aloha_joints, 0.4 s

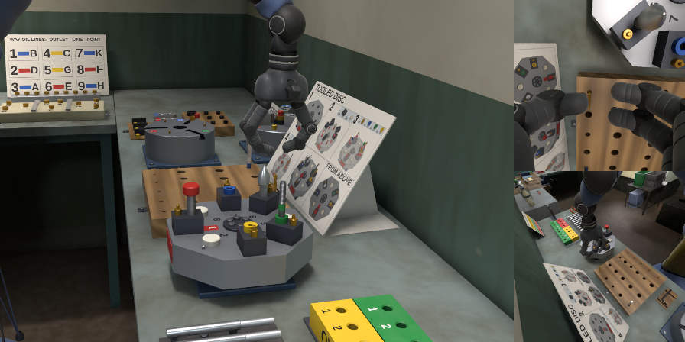R joints -11 131 -4 99 -67 38 -47, 598 -712 989, -3 1 -100, -92 40 3, 22, tips 0 -23 159, 15 21 161, -15 21 160. Torso joints 497. Camera -166 -1609 1356, 59 74 -33, 79 -61 3
[-0.196, 2.291, -0.065, 1.731, -1.164, 0.655, -0.827, 0.14, 0.000, -0.023, 0.159, 0.015, 0.021, 0.161, -0.015, 0.021, 0.160, 0.497]

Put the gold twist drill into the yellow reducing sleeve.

[-0.339, 2.248, 0.037, 1.782, -1.073, 0.558, -0.684, 0.14, 0.000, -0.024, 0.159, 0.015, 0.022, 0.160, -0.015, 0.021, 0.160, 0.497]
